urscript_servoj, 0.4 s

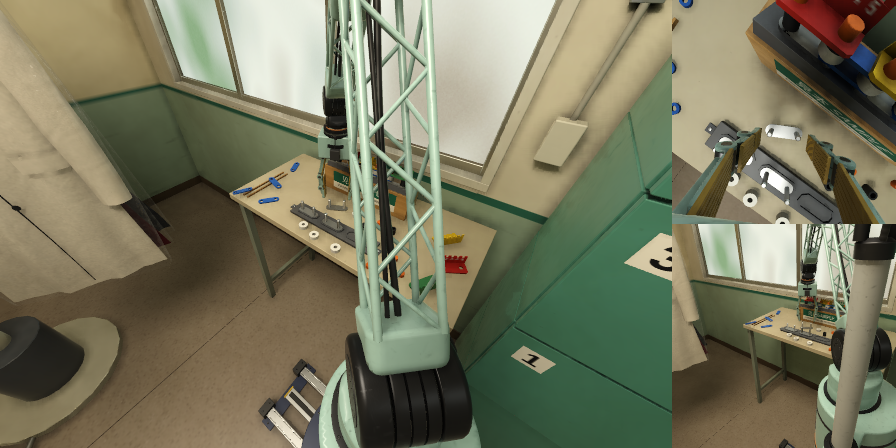R joints 45 34 111 0 36 15, 530 -503 82, 0 0 -100, -87 -49 0, 88. Torso joints 80. Base. Camera 30 145 665, 45 -58 -68, -79 -61 0
servoj([0.7896, 0.5861, 1.9297, 0.0031, 0.6237, 0.2634])
rq_move(128)
set_torso([0.080])
set_base([0.000, 0.000, 0.0000])

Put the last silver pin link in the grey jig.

servoj([0.7894, 0.6324, 1.9516, 0.0028, 0.5541, 0.2646])
set_base([0.000, 0.000, -0.0001])
